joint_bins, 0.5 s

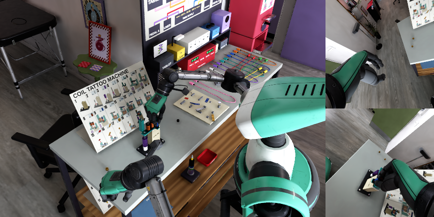R joints 65 69 -47 108 100 -73 -26, 469 -231 1049, 1 0 -100, 49 87 0, 0, tips 16 36 124, 16 57 125, 7 44 66, -10 42 59, -22 41 54. L joints 84 63 -41 113 78 -98 32, 470 254 1197, 0 0 -100, -98 18 0, 21, tips 15 -29 124, 24 -65 125, 6 -65 126, -10 -40 66, -21 -40 59. Torso joints 276. Base. Camera 244 708 1950, 16 -75 -65, -98 -21 0

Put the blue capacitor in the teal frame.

127 128 127 128 127 129 128 1 128 128 128 128 128 128 128 128 129 128 128 128 128 128 128 128 128 128 128 128 128 128 57 128 128 128 128 128 128 128 128 128 128 128 128 128 128 128 128 128 128 128
